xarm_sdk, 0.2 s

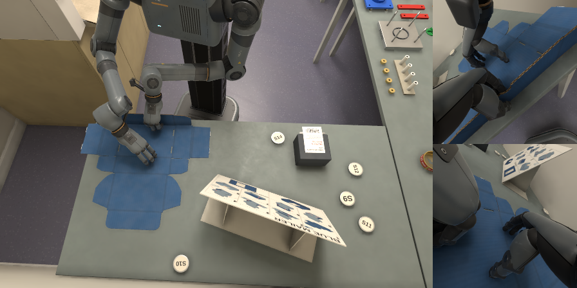R 498 -61 18, 1 1 -100, 38 92 2, 83, tips 17 -3 124, 28 96 125, 6 98 125, -17 97 121. L 362 -70 22, -17 -3 -98, -97 -14 18, 0, tips 17 -40 121, 24 -57 124, 6 -56 123, -13 -54 121. Base. Camera 813 360 1020, -39 -13 -91, -30 95 -1
right.set_servo_cartesian([497.9, -61.5, 18.2, 179.1, 0.1, 157.4])
right.set_gripper_position(737)
right.move_thumb(16.8, -2.9, 123.6)
right.move_index(28.0, 95.7, 124.9)
right.move_middle(5.6, 98.0, 124.6)
right.move_ring(-17.1, 96.8, 121.5)
left.set_servo_cartesian([361.5, -70.3, 21.9, 169.8, -0.2, -81.8])
left.set_gripper_position(0)
left.move_thumb(17.3, -40.0, 121.4)
left.move_index(24.4, -56.6, 123.6)
left.move_middle(5.6, -55.7, 122.7)
left.move_ring(-13.2, -54.4, 121.3)
base.move(0.0, 0.0, 0.0)

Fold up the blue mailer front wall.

right.set_servo_cartesian([501.9, -62.4, 38.7, 179.1, -1.8, 157.1])
right.set_gripper_position(664)
right.move_thumb(16.8, 5.5, 124.1)
right.move_index(27.7, 92.2, 124.8)
right.move_middle(5.6, 94.5, 124.6)
right.move_ring(-16.6, 90.8, 121.5)
left.set_servo_cartesian([362.8, -67.4, 25.7, 169.4, -0.1, -81.9])
left.move_thumb(19.3, -56.9, 114.9)
left.move_index(23.4, -45.4, 119.5)
left.move_middle(5.6, -53.0, 122.0)
left.move_ring(-13.4, -53.9, 121.3)
base.move(0.1, 0.0, 0.0)
